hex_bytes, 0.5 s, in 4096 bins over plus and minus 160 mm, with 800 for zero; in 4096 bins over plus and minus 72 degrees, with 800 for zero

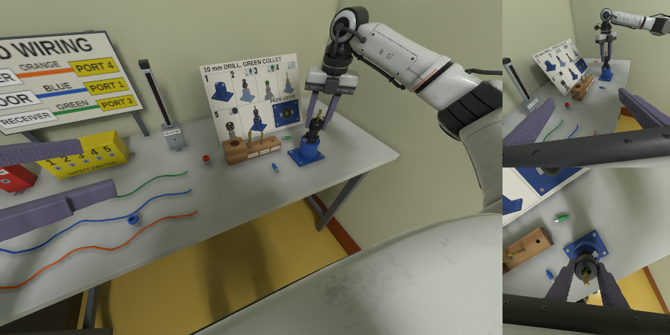R 219 323 489, 0 100 0, 97 0 -26, 42. L -242 180 165, 60 35 72, 77 -2 -63, 128. Camera 470, 0 74 67, 100 0 0

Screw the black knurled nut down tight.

7FF7FE8047F87F9E8BBEF800800800800800800000
